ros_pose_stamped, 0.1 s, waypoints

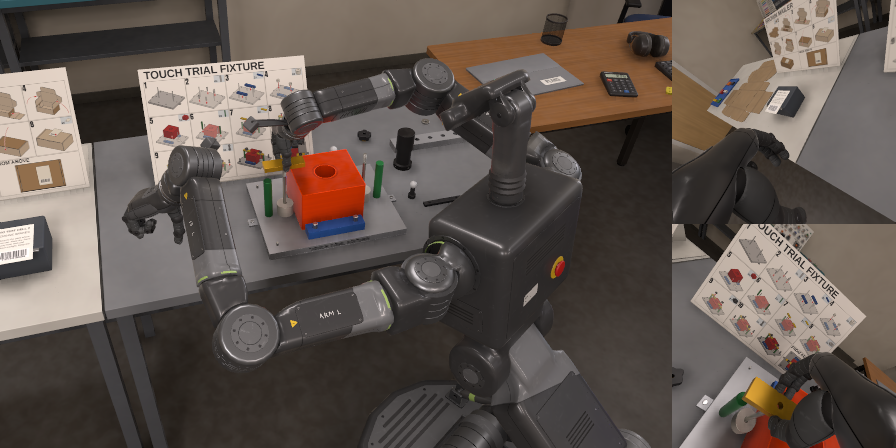R 560 84 175, 1 0 -100, 86 -51 1, 25, tips 15 26 124, 24 66 125, 6 67 125, -10 42 56, -22 42 51. L 523 450 212, 0 0 -100, -89 -45 0, 61, tips 15 -9 125, 24 -85 125, 6 -84 126, -10 -41 66, -22 -40 59. Base. Camera -336 926 1084, 49 -56 -67, -74 -68 4
right_pose: {position: {x: 0.5600, y: 0.0836, z: 0.1752}, orientation: {x: 0.867, y: 0.497, z: 0.001, w: 0.003}}
right_gripper: {position: 0.0252}
right_thumb: {thumb_x: 0.0148, thumb_y: 0.0263, thumb_z: 0.1243}
right_index: {index_x: 0.0239, index_y: 0.0663, index_z: 0.1251}
right_middle: {middle_x: 0.0063, middle_y: 0.0665, middle_z: 0.1253}
right_ring: {ring_x: -0.0103, ring_y: 0.0422, ring_z: 0.0560}
right_little: {little_x: -0.0217, little_y: 0.0415, little_z: 0.0512}
left_pose: {position: {x: 0.5230, y: 0.4504, z: 0.2122}, orientation: {x: 0.853, y: -0.523, z: -0.001, w: 0.000}}
left_gripper: {position: 0.0606}
left_thumb: {thumb_x: 0.0149, thumb_y: -0.0088, thumb_z: 0.1248}
left_index: {index_x: 0.0237, index_y: -0.0847, index_z: 0.1251}
left_middle: {middle_x: 0.0059, middle_y: -0.0842, middle_z: 0.1257}
left_ring: {ring_x: -0.0100, ring_y: -0.0407, ring_z: 0.0664}
left_little: {little_x: -0.0217, little_y: -0.0396, little_z: 0.0591}
base: {forward: 0.0000, left: 0.0000, turn_left: 0.000}

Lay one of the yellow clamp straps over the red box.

right_pose: {position: {x: 0.5606, y: 0.0841, z: 0.1672}, orientation: {x: 0.865, y: 0.502, z: -0.002, w: 0.001}}
right_gripper: {position: 0.0111}
right_thumb: {thumb_x: 0.0160, thumb_y: 0.0417, thumb_z: 0.1201}
right_index: {index_x: 0.0230, index_y: 0.0598, index_z: 0.1235}
right_middle: {middle_x: 0.0065, middle_y: 0.0603, middle_z: 0.1230}
right_ring: {ring_x: -0.0096, ring_y: 0.0417, ring_z: 0.0564}
right_little: {little_x: -0.0211, little_y: 0.0410, little_z: 0.0520}
left_pose: {position: {x: 0.5230, y: 0.4505, z: 0.2121}, orientation: {x: 0.853, y: -0.523, z: -0.001, w: 0.000}}
left_gripper: {position: 0.0602}
left_thumb: {thumb_x: 0.0151, thumb_y: -0.0082, thumb_z: 0.1248}
left_middle: {middle_x: 0.0058, middle_y: -0.0836, middle_z: 0.1257}
left_little: {little_x: -0.0217, little_y: -0.0397, little_z: 0.0591}
base: {forward: -0.0002, left: -0.0004, turn_left: 0.001}
